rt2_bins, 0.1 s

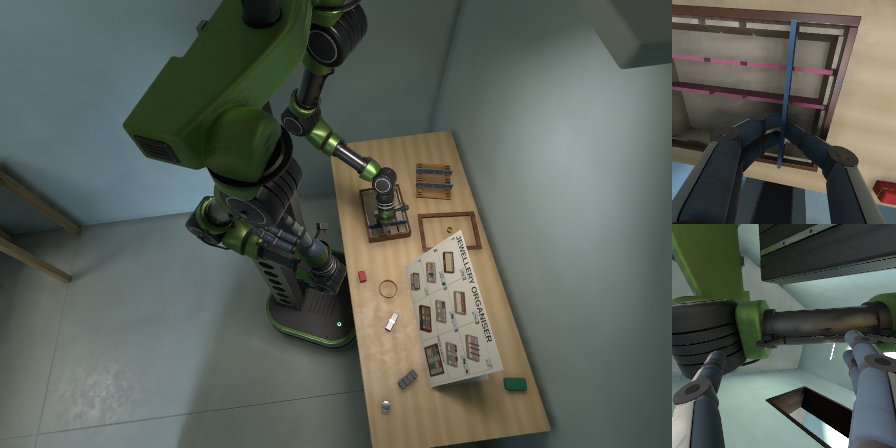R 66 -219 1421, -76 9 64, -63 8 -77, 126, tips 0 -75 146, 12 74 147, -12 74 147. L 257 146 854, -6 11 -99, 44 -89 -13, 0, tips 0 6 144, 12 -8 145, -12 -8 146. Base. Camera 355 -552 2184, -18 43 -88, 95 30 -4

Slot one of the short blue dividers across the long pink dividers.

0 128 128 128 128 128 128 0 128 128 128 128 128 128 128 128 128 128 128 126 127 129 128 255 128 128 128 128 128 128 128 128 128 128 128 128
